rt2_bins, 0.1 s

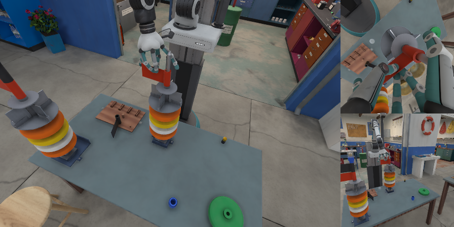R 516 20 522, 7 25 -96, 100 -5 6, 0, tips 0 -7 146, 89 -29 145, 6 6 148, -6 6 147, -99 -32 141. Base. Camera 1075 279 913, -64 -19 -74, -37 93 8

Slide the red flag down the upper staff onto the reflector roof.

0 128 128 128 128 128 128 255 128 126 129 128 128 128 130 130 129 127 130 129 128 128 128 128 128 128
